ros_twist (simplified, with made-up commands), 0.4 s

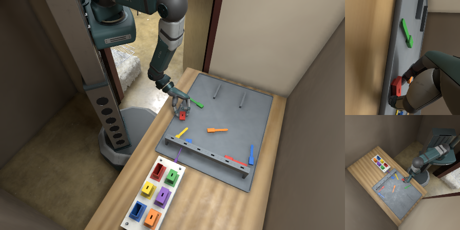R 258 -373 19, -18 -73 -66, 97 -24 0, 15, tips 15 25 124, 15 66 125, 7 43 72. Base. Camera 6 -902 828, 20 55 -81, 94 -35 0

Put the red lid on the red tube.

twist: {linear: {x: 0.000, y: -0.002, z: 0.001}, angular: {x: 0.08, y: -0.03, z: -0.05}}
gripper: {position: 0.017}
thumb: {thumb_x: 0.000, thumb_y: -0.007, thumb_z: 0.001}
index: {index_x: 0.000, index_y: 0.008, index_z: 0.001}
middle: {middle_x: 0.000, middle_y: 0.000, middle_z: -0.002}
cmd_vel: {linear: {x: 0.000, y: 0.000}, angular: {z: 0.000}}
